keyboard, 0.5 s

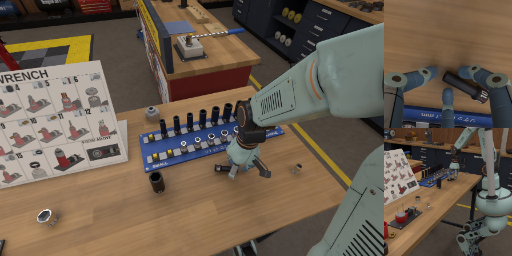R 151 553 302, 0 100 0, -100 0 5, 36, tips 0 -26 147, 22 13 147, -23 13 147. Base. Camera 565, 0 75 66, 100 0 0

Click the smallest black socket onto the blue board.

> f3 x1
